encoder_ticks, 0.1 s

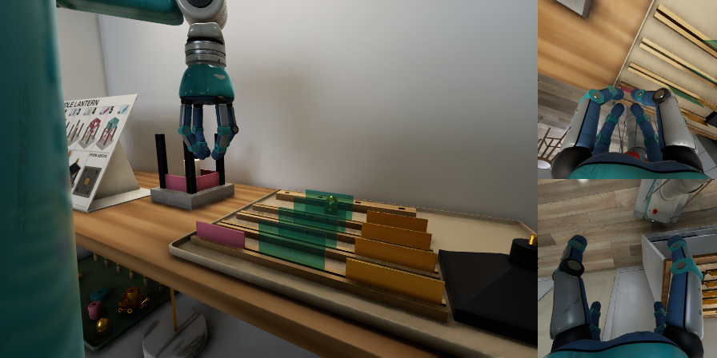R joints 107 78 -68 120 121 -99 10, 354 -246 1051, 0 0 -100, 50 86 0, 126, tips 0 -73 123, 72 0 123, 0 72 123, -72 0 123. L joints 69 115 -59 129 -69 84 36, 309 439 946, 0 1 -100, 100 6 0, 18, tips 0 16 123, 16 0 123, 0 -16 123, -15 0 123. Torso joints 341. Base. Head 51 12. Camera 136 73 984, 61 76 -21, 78 -63 0
3269,2930,1275,3416,3423,924,2162,126,0,-73,123,72,0,123,0,72,123,-72,0,123,2838,3357,1375,3514,1258,3000,2462,18,0,16,123,16,0,123,0,-16,123,-15,0,123,341,0,0,2048,2632,2187

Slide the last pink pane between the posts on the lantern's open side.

3269,2930,1275,3416,3423,924,2162,126,0,-73,123,72,0,123,0,72,123,-72,0,123,2832,3324,1385,3600,1240,2975,2421,18,0,16,123,16,0,123,0,-15,123,-16,0,123,341,0,0,2048,2631,2187
